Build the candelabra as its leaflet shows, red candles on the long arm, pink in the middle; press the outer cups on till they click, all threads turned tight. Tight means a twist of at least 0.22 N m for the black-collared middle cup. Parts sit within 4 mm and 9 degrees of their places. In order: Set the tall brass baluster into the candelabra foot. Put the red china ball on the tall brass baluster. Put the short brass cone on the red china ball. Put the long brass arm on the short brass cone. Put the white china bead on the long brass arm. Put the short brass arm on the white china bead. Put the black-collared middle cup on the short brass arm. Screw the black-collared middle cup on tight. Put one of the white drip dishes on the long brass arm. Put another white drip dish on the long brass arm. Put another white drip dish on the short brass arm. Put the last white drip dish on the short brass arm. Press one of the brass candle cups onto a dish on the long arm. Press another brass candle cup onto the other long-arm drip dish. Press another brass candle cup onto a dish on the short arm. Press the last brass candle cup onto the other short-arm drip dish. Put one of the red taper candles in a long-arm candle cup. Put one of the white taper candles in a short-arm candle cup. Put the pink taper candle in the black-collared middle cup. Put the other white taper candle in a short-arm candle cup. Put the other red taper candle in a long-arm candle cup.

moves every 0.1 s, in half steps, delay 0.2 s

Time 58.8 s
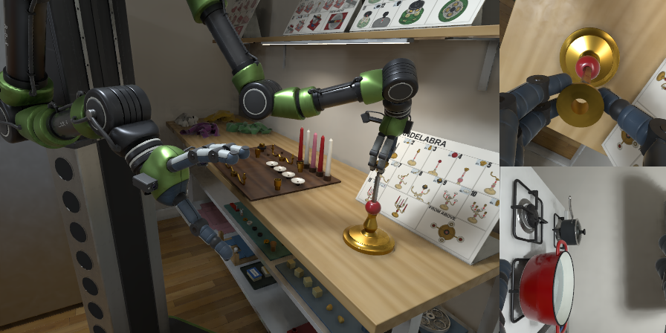C520 R492548342581514443511401492126t500425646i512574647m488574647e379535421 L588575447484599503567508574019t500519646i512482646m488482647e509534471

L498514502
L496514502
L498512500
L498512500
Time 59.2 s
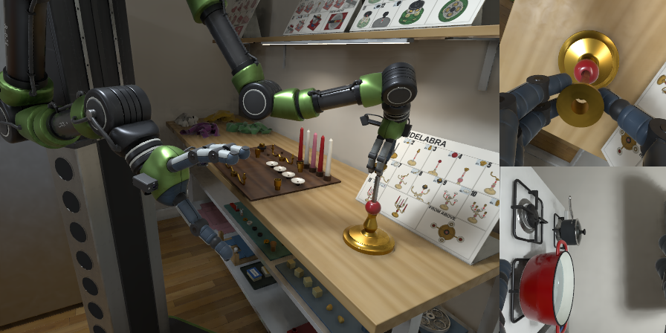C520 R492548342581514443511401492126t500425646i512574647m488574647e379535421 L588577448484599504567508574019t500519646i512482646m488482647e509534472

L498512500
L498512500
L498512502
L498512502
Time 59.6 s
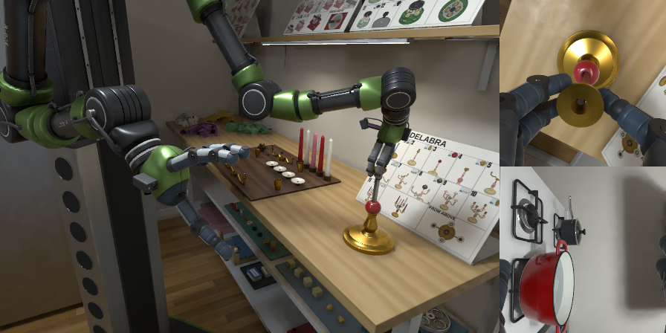C520 R492548342581514443511401492126t500425646i512574647m488574647e379535421 L588580448484599504567508574019t500519646i512482646m488482647e508534472

L498508502
L496504500
hold
hold
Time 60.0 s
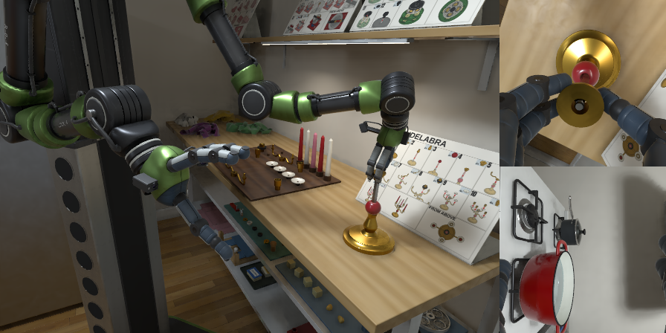C520 R492548342581514443511401492126t500425646i512574647m488574647e379535421 L588582448484599504567508574019t500519646i512482646m488482647e508535472

hold
L498514502
L498532502
L498548502
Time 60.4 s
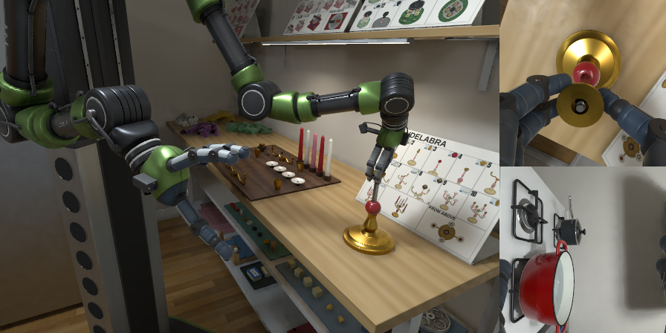C520 R492548342581514443511401492126t500425646i512574647m488574647e379535421 L588582448484599504567508574019t500519646i512482646m488482647e508535472

L498556500
L498554500
L498550500498500500500
L498538500
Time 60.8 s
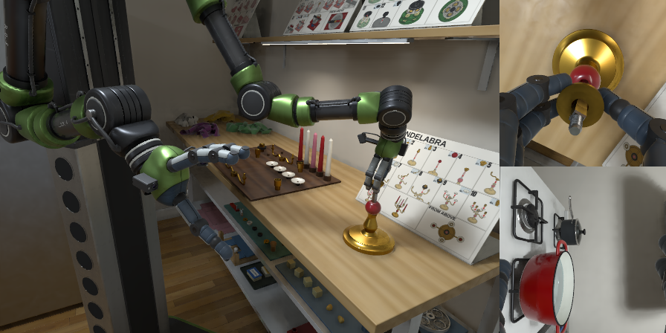C520 R492548342581514443511401492126t500425646i512574647m488574647e379535421 L588591448484599504567508574019t500519646i512482646m488482647e508535472

L498530502
L498516502500500500500m500501500
Lt500501500i500499500m500499500
L498500500t500503500i500497500m500498500
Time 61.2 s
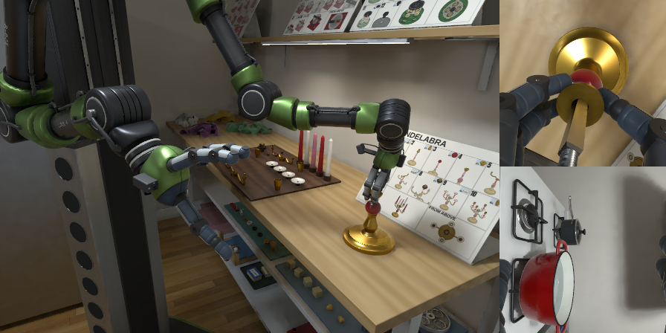C520 R492548342581514443511401492126t500425646i512574647m488574647e379535421 L588598448483599503567509574019t500519646i512482646m488482647e508535472

Lt500504500i500496500m500496500
Lt500505500i500495500m500495500
Lt500511500i500488500m500488500
Lt500511500m500488500
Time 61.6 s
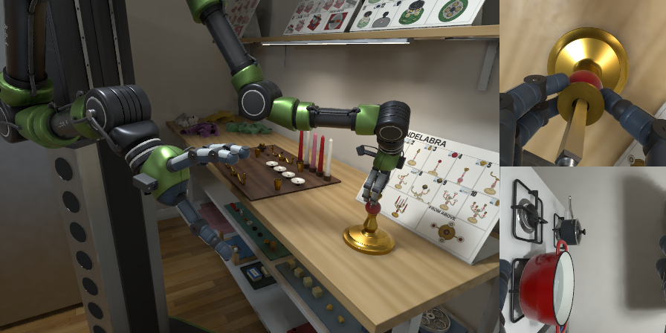C520 R492548342581514443511401492126t500425646i512574647m488574647e379535421 L588598448483599503567509574027t500523646i512478646m488479647e508535472

hold
hold
hold
hold
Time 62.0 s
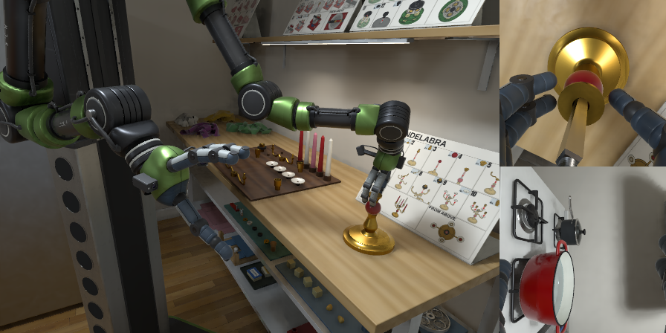C520 R492548342581514443511401492126t500425646i512574647m488574647e379535421 L588598448483599503567509574049t500533646i512468646m488467647e508535472

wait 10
L485486513
L469472528
L454460544500498500500
L445456557500492500500t500499499m500501499
L448472569500480500500t500496499i500502500m500504499
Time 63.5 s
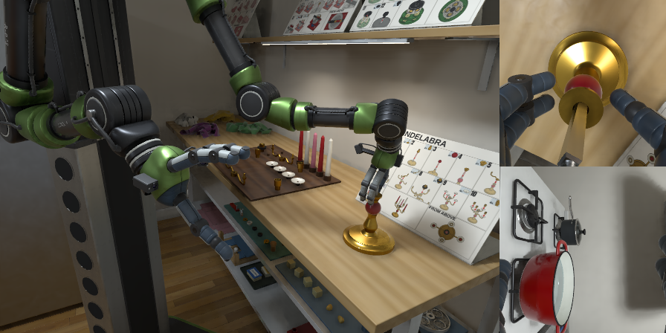C520 R492548342581514443511401492126t500425646i512574647m488574647e379535421 L585595451483599503567509574049t500533646i512468646m488467647e504538475

L456494580500466498500t500498500m500503500
L464512586500456498500t500496500i500503500m500503500
L469518588500452498500t500500501i500501500m500501500
L468518586502452498500
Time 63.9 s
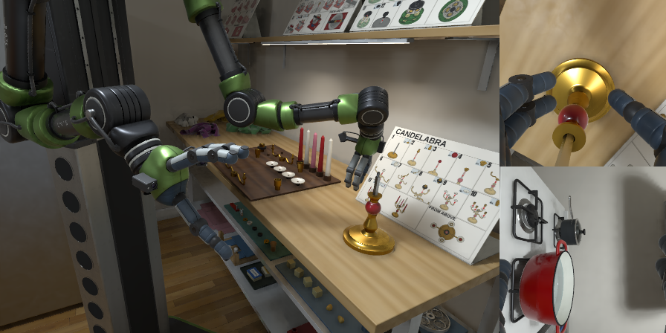C520 R492548342581514443511401492126t500425646i512574647m488574647e379535421 L577591462484599501556509582044t500531645i512469646m488470647e496542482

L466518586502452498500t500501500
L464518586502452496500m500499500
L464518586502452496500
L464520586502452498500
